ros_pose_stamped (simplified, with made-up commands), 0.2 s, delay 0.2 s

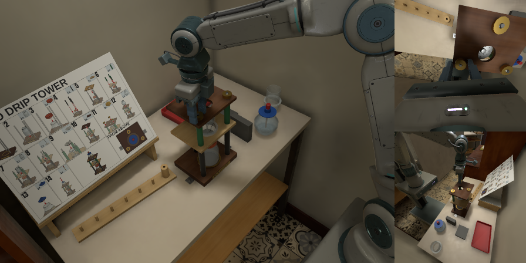R 564 64 286, 0 0 -100, 28 -96 0, 37. Camera 88 473 844, 54 -46 -70, -69 -72 -7
pose: {position: {x: 0.5644, y: 0.0639, z: 0.2861}, orientation: {x: 0.990, y: 0.141, z: -0.001, w: 0.000}}
gripper: {position: 0.0366}

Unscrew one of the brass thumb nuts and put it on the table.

pose: {position: {x: 0.5647, y: 0.0637, z: 0.2857}, orientation: {x: 0.971, y: -0.240, z: -0.001, w: 0.000}}
